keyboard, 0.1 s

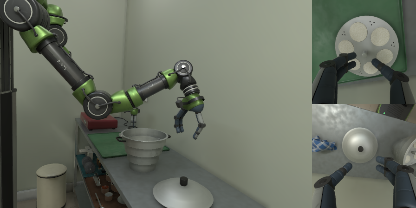R 138 200 782, -7 100 6, -70 -9 71, 55, tips 0 -37 146, 12 36 147, -12 36 147. L -145 379 1534, 1 100 -9, -8 9 99, 36, tips 0 27 146, 12 -26 147, -12 -26 146. Base. Camera 464, 1 13 99, 100 -7 0

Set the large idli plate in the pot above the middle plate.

L> f5 x7 thumb 0 -5 0 index 0 6 0 middle 0 5 0
